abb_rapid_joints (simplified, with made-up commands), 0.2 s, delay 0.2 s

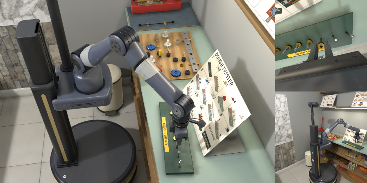R joints 49 55 59 0 66 -44, 440 -433 84, 0 0 -100, -8 -100 0, 21. Torso joints 503. Base. Camera 192 -1176 1162, 7 70 -71, 99 -12 -2
MoveAbsJ [48.8,54.8,59.1,0.2,66.1,-44.4], v10, fine, tool0;
g_MoveTo 20.7;
Set_torso [502.7];
Set_base [0.0,0.0,0.0];

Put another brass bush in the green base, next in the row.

MoveAbsJ [48.7,55.1,59.4,0.2,65.6,-44.3], v10, fine, tool0;
g_MoveTo 17.2;
Set_base [0.0,0.1,0.0];
